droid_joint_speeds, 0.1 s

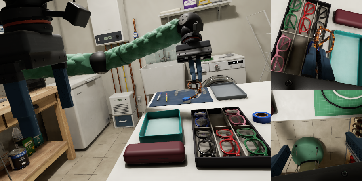R joints 101 61 -89 116 -81 97 -124, 678 -313 214, 0 0 -100, 0 -100 0, 110. L joints 82 23 -69 63 105 -84 120, 985 31 165, -8 -56 -82, -99 15 0, 7. Torso joints 614. Camera 845 -604 293, -9 97 -21, 98 6 -16

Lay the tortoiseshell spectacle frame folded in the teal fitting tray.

[0.00, 0.00, 0.00, -0.01, 0.00, 0.00, -0.01, 0.00, -0.09, 0.31, -0.01, 0.75, -0.03, 0.15, 0.47, 0.95, -0.001]
